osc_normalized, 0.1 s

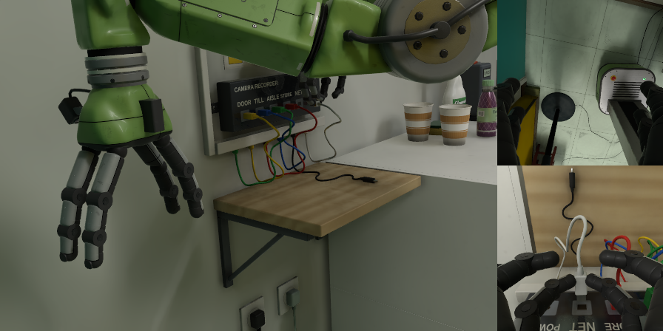R 550 -367 192, 0 0 -100, 16 99 0, 38, tips 18 -27 131, 18 27 131, -18 13 145, -18 -13 144. L 381 405 167, 0 0 -100, 0 -100 0, 126, tips 18 74 147, 18 -74 147, -18 -74 147, -18 74 147. Base. Camera -24 765 353, 56 -79 -24, -82 -56 -7

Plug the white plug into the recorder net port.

[0.027, -0.001, -0.006, 0.000, 0.001, -0.008, 0.40, 0.000, 0.000, 0.000, 0.000, 0.000, 0.000, 0.000, 0.000, 0.000, 0.000, 0.000, 0.000, 0.000, 0.000, 0.000, 0.000, 0.000, 0.000, -1.00, 0.000, 0.000, 0.000, 0.000, 0.000, 0.000, 0.000, 0.000, 0.000, 0.000, 0.000, 0.000, 0.000, 0.000, 0.000]
